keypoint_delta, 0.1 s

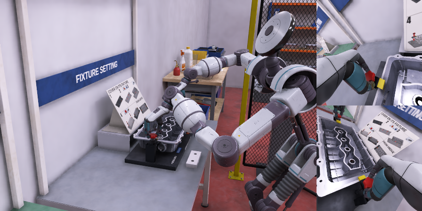R 150 660 2092, 1 100 0, -91 0 -42, 22, tips 21 26 153, 23 84 154, 9 54 86. L -20 660 1527, 0 100 1, 87 0 49, 17, tips 21 -33 152, 22 -87 154, 9 -54 87. Base. Camera 832, 0 30 95, 100 -1 0

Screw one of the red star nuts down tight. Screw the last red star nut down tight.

R500500500487500491513500509t501509499i501491498m500500496 L500499500488500491512500509t502478494i503520495m500500496 B500500500
